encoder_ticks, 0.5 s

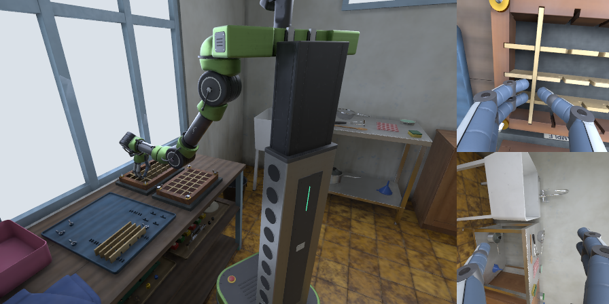R joints 48 2 131 0 -100 0, 432 -609 306, 65 -71 -28, 19 -21 96, 126, tips 0 -75 146, 12 74 147, -12 74 147. L joints 29 29 68 35 -92 94, 605 456 66, -1 9 -100, 52 -85 -8, 12, tips 0 15 146, 12 -15 147, -12 -14 147. Torso joints 619. Base. Camera -654 619 721, 79 -46 -40, -51 -86 -1
2595,2075,3540,2052,916,2047,126,0,-75,146,12,74,147,-12,74,147,2382,2379,2818,2449,997,3120,12,0,15,146,12,-15,147,-12,-14,147,619,0,0,2048

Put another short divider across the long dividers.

2596,2075,3541,2052,915,2046,126,0,-75,146,12,74,147,-12,74,147,2405,2340,2926,2456,959,3184,7,0,14,146,12,-13,147,-12,-13,147,619,0,0,2048
